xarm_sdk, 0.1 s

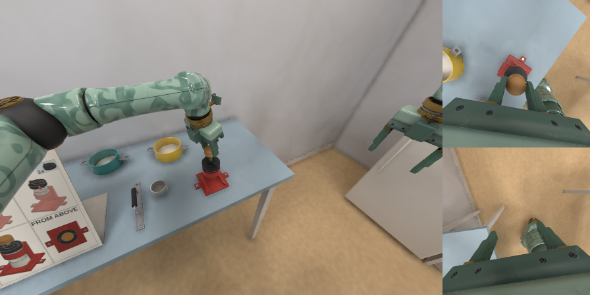R 488 -435 222, 0 1 -100, -83 -56 -1, 82. L 541 66 172, 16 -13 -98, -64 -76 0, 39. Base. Head 4 41. Camera 171 5 508, 75 5 -66, 6 -100 0
right.set_servo_cartesian([488.0, -434.8, 221.8, -179.6, 0.2, -56.0])
right.set_gripper_position(637)
left.set_servo_cartesian([540.8, 66.0, 171.7, -179.8, -11.7, -40.1])
left.set_gripper_position(301)
base.move(0.0, 0.0, 0.0)
head.move(3.7, 41.5)

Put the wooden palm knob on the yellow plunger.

right.set_servo_cartesian([487.9, -434.6, 221.9, -179.6, 0.2, -56.0])
left.set_servo_cartesian([540.3, 66.8, 165.2, -179.8, -11.7, -40.1])
left.set_gripper_position(198)
base.move(0.0, -0.2, 0.0)
